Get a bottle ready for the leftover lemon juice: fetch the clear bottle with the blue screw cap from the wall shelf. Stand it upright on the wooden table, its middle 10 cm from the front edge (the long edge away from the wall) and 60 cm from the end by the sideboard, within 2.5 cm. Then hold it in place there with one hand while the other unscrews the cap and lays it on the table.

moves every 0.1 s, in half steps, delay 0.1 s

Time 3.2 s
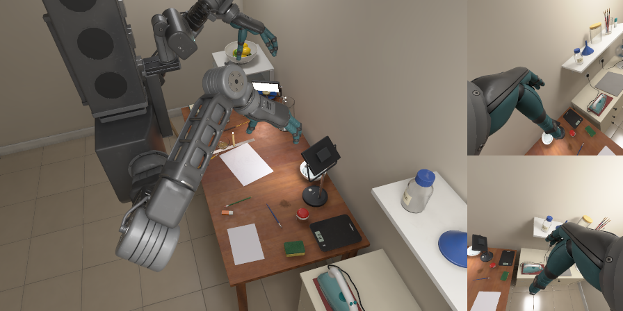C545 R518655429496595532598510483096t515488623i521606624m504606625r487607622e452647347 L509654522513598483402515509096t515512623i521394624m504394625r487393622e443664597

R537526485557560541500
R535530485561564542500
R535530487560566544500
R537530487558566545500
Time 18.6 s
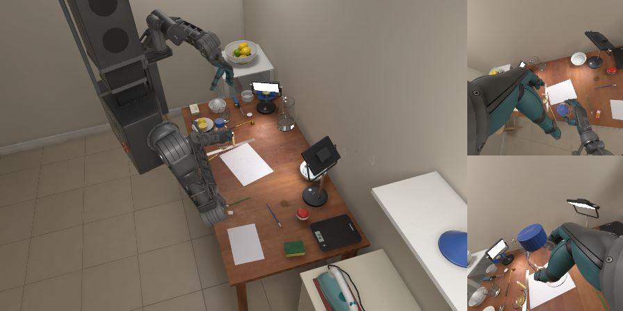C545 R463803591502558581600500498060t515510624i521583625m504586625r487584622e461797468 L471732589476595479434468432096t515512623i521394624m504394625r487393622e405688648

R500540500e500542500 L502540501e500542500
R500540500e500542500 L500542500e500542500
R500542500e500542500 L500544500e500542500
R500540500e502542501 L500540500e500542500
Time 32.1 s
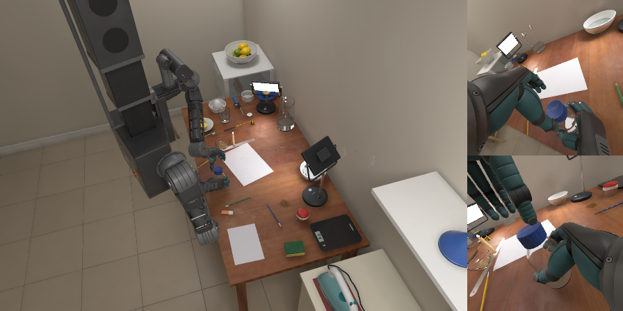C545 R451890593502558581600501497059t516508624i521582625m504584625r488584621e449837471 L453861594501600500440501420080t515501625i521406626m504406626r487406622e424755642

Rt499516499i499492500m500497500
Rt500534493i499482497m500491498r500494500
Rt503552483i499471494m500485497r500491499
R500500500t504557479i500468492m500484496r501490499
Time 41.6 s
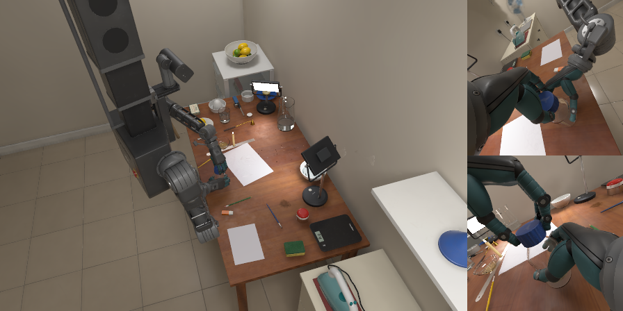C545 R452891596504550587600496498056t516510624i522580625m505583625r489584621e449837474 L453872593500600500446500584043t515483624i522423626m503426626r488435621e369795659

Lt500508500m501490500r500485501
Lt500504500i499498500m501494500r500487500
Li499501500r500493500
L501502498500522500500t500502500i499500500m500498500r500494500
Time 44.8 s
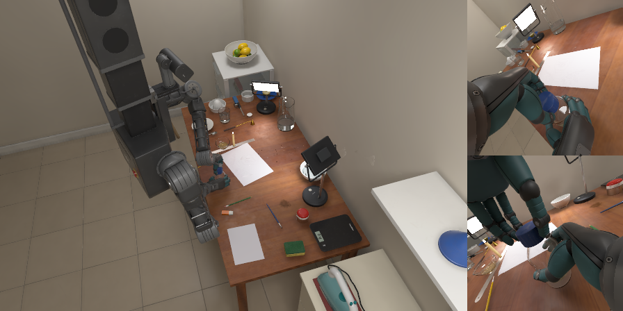C545 R452891595504550587600496497056t516510624i522580625m505583625r489584621e449837474 L452872594500600499471499404046t515483624i521422626m504423625r488423622e424772640

Lt500496500i500506500m500505500r500505500
Lt500501500i500501500m500505500r500506500
Lt500494499i500504499m500501499
Lt501483497i500509498m500503499
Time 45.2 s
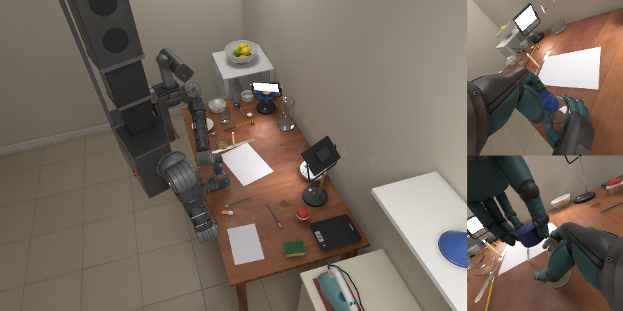C545 R452891595504550587600496497056t516510624i522580625m505583625r489584621e449837474 L452872594500600500471499404042t515483625i521425626m504427626r488430622e424772640

Lt502474494i500514497m500506498
L500500500500490500500t502474493i499515497m500507498
L500500500500452500500t502474493i499517496m501509498r500502500
L500500500500412500500
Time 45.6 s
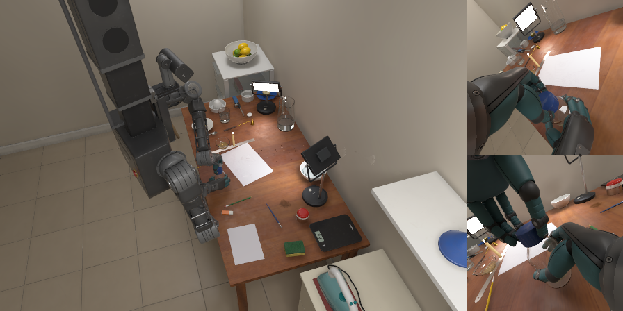C545 R452891595504550587600496497056t516510624i522580625m505583625r489584621e449837474 L452872594500600499477499403039t514480624i521425625m504427625r488431622e424774639

L498500499500392500500
L497500501500390500500t504474493
L497500501500392500500e489536495
L497500501499392502500e496512499
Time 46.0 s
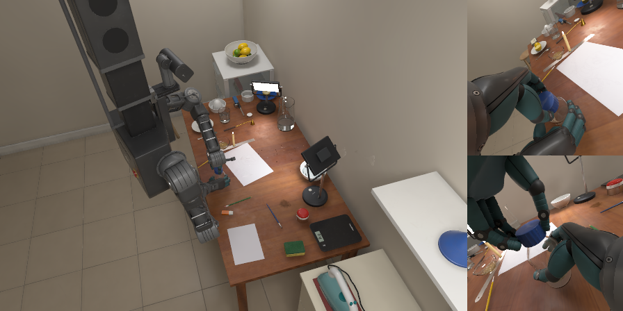C545 R452891595504550587600496498056t516510624i522580625m505583625r489584621e449837474 L452872593500600500551500414039t514480624i521426625m504427625r488433622e422785637

L497500501499390502500e496498507
L497500501500390500500
L497500501500392500500
L496500499500392500500
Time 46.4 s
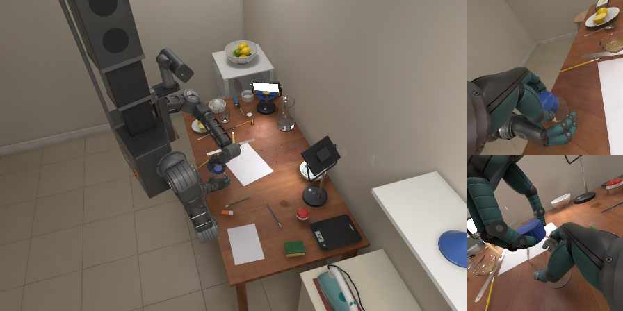C545 R452891595504550587600496498056t516510624i522580625m505583625r489584621e449837474 L453872593500600500597500477039t515480624i521426625m504428625r488433622e418787640

L496500499500390500500
L496500499500390500500
L497500501498390499500
L496500499498390499500
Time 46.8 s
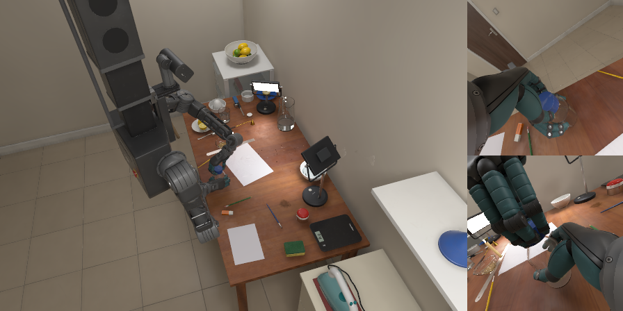C545 R452891595504550587600496498056t516510624i522580625m505583625r489584621e449837474 L453872593500600500584500554039t514481624i521427625m504428625r488433622e405791649

L496502499500390500500
L497502501500392500500t506473493i499515497
L497502501501392498500
L497502501501392498500
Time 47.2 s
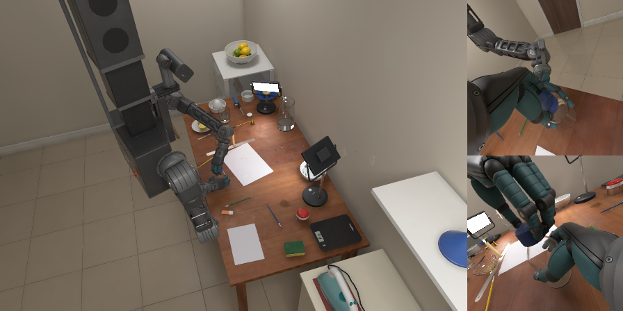C545 R452891595504550587600496498056t516510624i522580625m505583625r489584621e449837474 L453871593499600500510500599039t514480624i521426626m504427626r488433622e387792657

L496502499499398497500
L497502498499408497500e421506511
L497498498499434497500
L497494498501470498500i499517496e469510499
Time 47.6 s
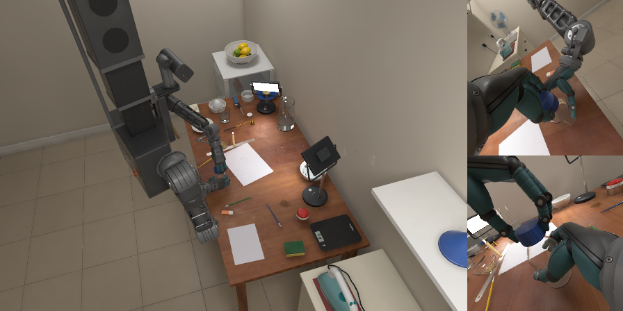C545 R452891595504550587600496498056t516510624i522580625m505583625r489584621e449837474 L453871593499600499452500587039t516480624i521425626m504427626r488433622e371792660

hold
hold
hold
L497476498
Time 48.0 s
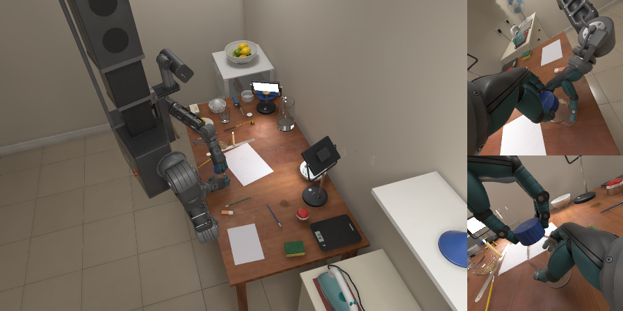C545 R452891595504550587600496497056t516510624i522580625m505583625r489584621e449837474 L453871594499600500445500584038t516479624i520425626m504427626r488433622e370793660

L496454502
L491440525
L486442551t501474493
L477462576
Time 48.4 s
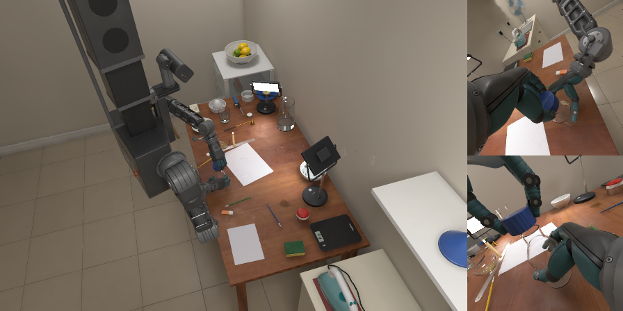C545 R452891595504550587600496497056t516510624i522580625m505583625r489584621e449837474 L451861597500600500446500584038t517480624i520425626m504428626r488433622e365787662

L474488591
L473518597
L474540591
L479564572
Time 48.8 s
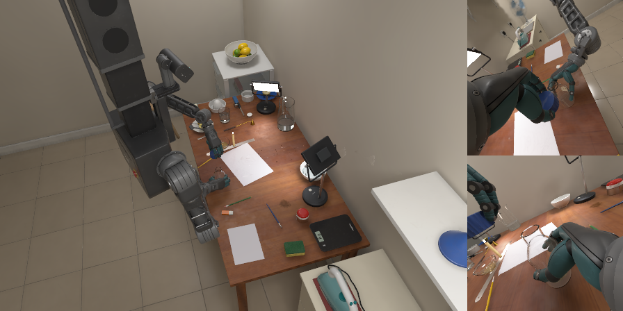C545 R452891595504550587600496497056t516510624i522580625m505583625r489584621e449837474 L446862618500600500446500584038t516480624i520425626m504428626r488433622e355782664

L485582552
L492590531500500500500e514526493
L495590516
L497582508500500500500
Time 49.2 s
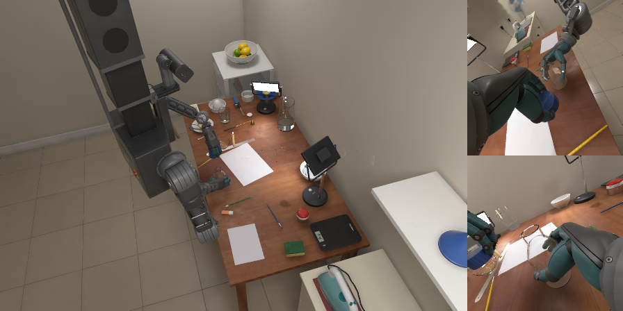C545 R452891595504550587600496497056t516510624i522580625m505583625r489584621e449837474 L443877626500600500446500584038t516480624i520425626m504428626r488433622e357788662

L496576502t500475493i500517496
L500566500
L501558498
L498550499
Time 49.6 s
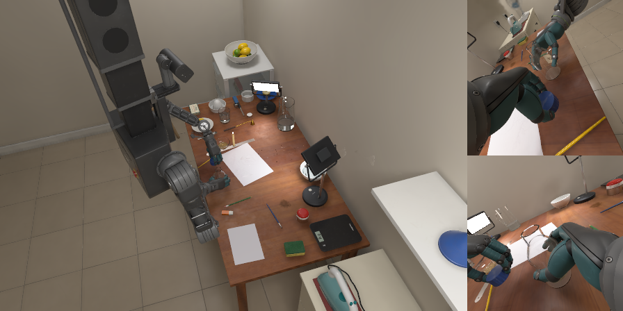C545 R452891595504550587600496497056t516510624i522580625m505583625r489584621e449837474 L443894627500600500446500584038t515480624i521425626m504427626r488433622e361795659

L498542499
L498532499
L501522498
L500512500
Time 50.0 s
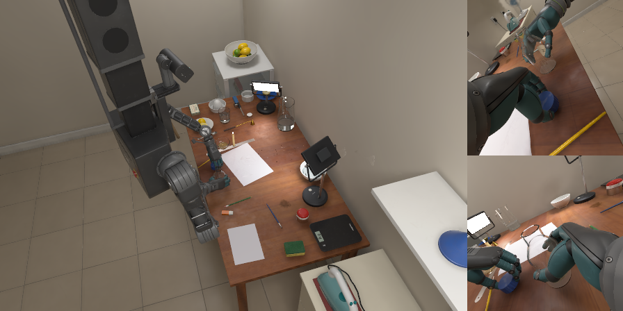C545 R452891595504550587600496497056t516510624i522580625m505583625r489584621e449837474 L443901627500600500446500584038t515480624i521426626m504427626r488433622e363799657

hold
L498504499
hold
Lt502480496i499512498m500507498
Lt501493499i500504499m500502499
Lt500501500i500499500m500499500r500499500
Lt500503500i500497500m500497500r500496500
Lt500505500i500495500m500495500r500494500
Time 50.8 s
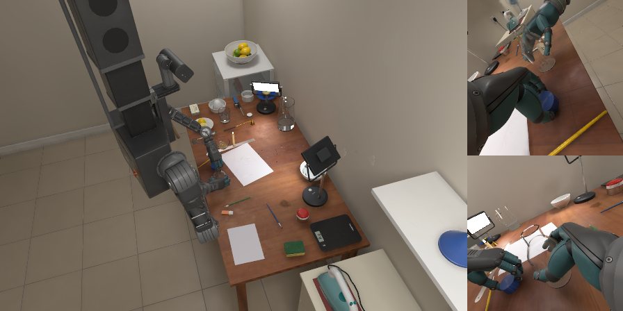C545 R452891595504550587600496497056t516510624i522580625m505583625r489584621e449837474 L443902627500600500446500584043t515482624i521424626m504426625r488432622e363799657

Lt500510500i500489500m500489500r500486500
Lt500508500i500494500m500492500r500487500
Lt500504500
Rt501546487i499474494m500487497r500492500 L498498499t500504500i500497500m500495500r500492500
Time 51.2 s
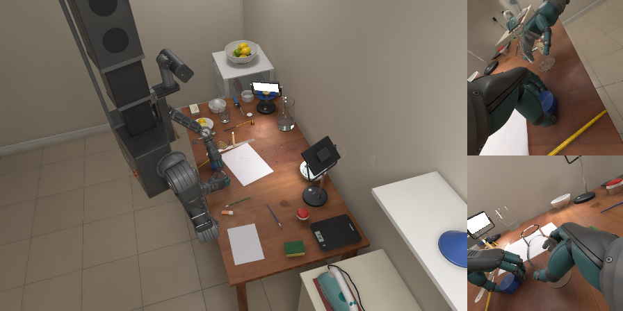C545 R452891595504550587600496497056t516510624i522580625m505583625r489584621e449837474 L443902627500600500446500584060t515491624i521416626m504416625r488417622e363799657

R501508496t499516498i499491499m500495499r500497500 L498480499t500508500i500492500m500492500r500490500
R501504496t500499500i500501500m500501500r500501500 L500460500
R499502497t500497500i500503500m500503500r500503500 L498440503
Rt500496500i500505500m500505500r500505500 L495426504502500497500
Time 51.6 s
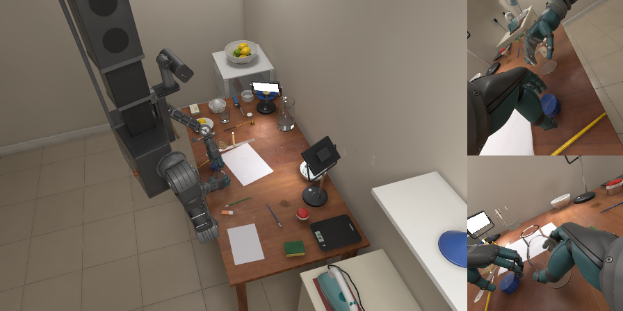C545 R452891595504551586600496497061t516507624i522582625m505585625r489585621e449837474 L443894627500600500446500584075t515498625i522408626m504409625r488408622e360795659

Rt499485499i499517500m499517500r500515500 L490420505505500489500
Rt499481499i499520499m499520500r499517500 L487420506509500479500
Rt499488500i499512500m499512500r499512500 L484420506512500477500
Ri500504500m499502500r499504500 L483422508512500477500
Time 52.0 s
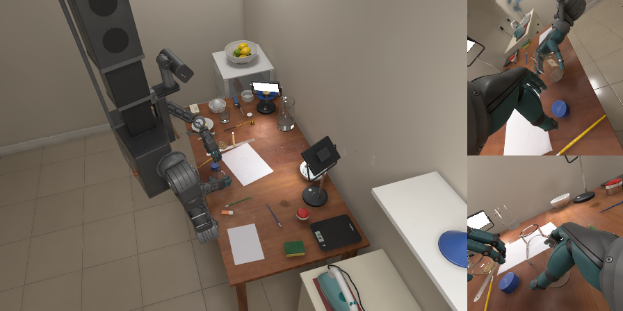C545 R452891595504551586600497497096t515489623i521602625m504604626r488603622e449837473 L441877629512599506446501584076t515499624i522408626m504409625r488408622e349784662

Rt500502501 L482426510511500476500
Rr500499500 L482434510510500478500
L482444510509500482500
R499500497t500499499i500502499m500502499r500502500 L487456508506500487500
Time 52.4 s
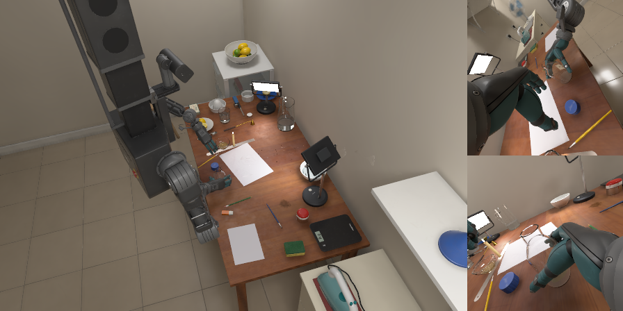C545 R452891595504551586600497497095t515491624i521602625m504602626r488602622e449837473 L437861631528595515446503584076t515499624i522408626m504409625r488408622e337774661

R500494488 L492476505504500493500
R499486476t500498500m500502500
R499478461
R497470453e516486453
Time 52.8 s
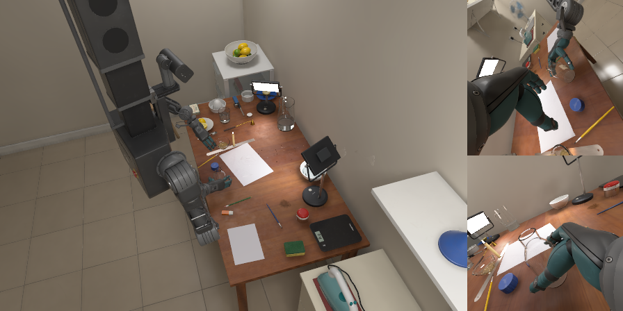C545 R452887589504551586600497497096t515489623i521600626m504604625r487605622e449836468 L437859632530594516446503584076t515499624i522408626m504409625r488408622e334772661

R495458445
R497448438
R496442436
R496440440
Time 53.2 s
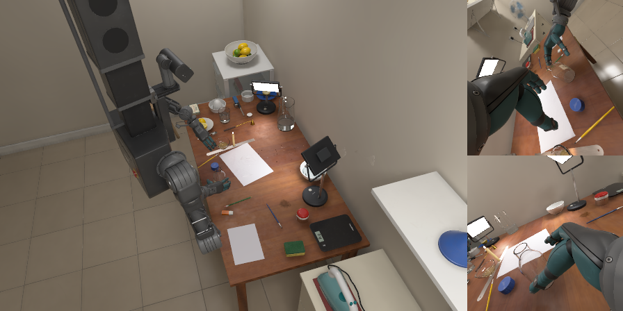C545 R451878578504551586600497497096t515489623i521600626m504604626r487605622e453832455 L437860632530594516446503584076t515499624i522408626m504409625r488408622e334772661

R496446452
R498458466e516480465
R499476483
R501492496
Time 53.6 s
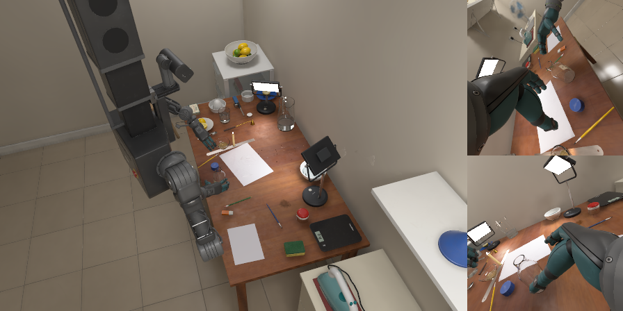C545 R451869570504551586600497497096t515489623i521600626m504604626r487605622e455828447 L437860632530594516446503584076t515499624i522408626m504409625r488408622e334772661

hold
hold
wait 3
R500502500
hold
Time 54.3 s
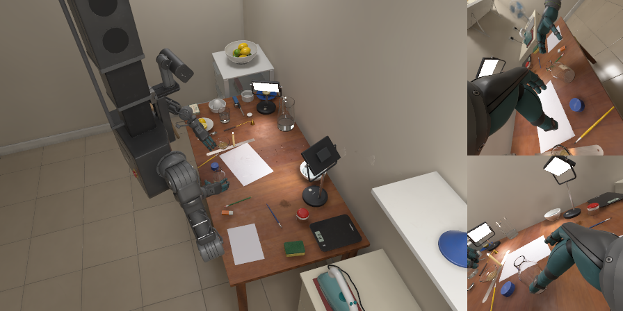C545 R451869570504551586600497497096t515489623i521600626m504604626r487605622e455828447 L437860632530594516446503584076t515499624i522408626m504409625r488408622e334772661

hold
hold
hold
hold
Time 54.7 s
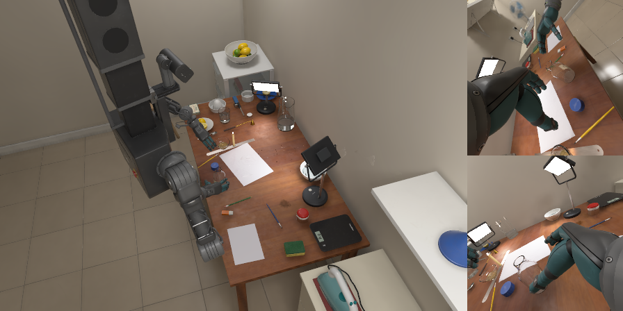C545 R451869570504551586600497497096t515489623i521600626m504604626r487605622e455828447 L437860632530594516446503584076t515499624i522408626m504409625r488408622e334772661

hold
hold
hold
hold
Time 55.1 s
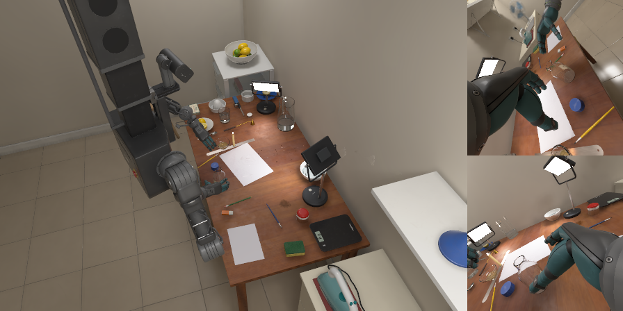C545 R451869570504551586600497497096t515489623i521600626m504604626r487605622e455828447 L437860632530594516446503584076t515499624i522408626m504409625r488408622e334772661

done
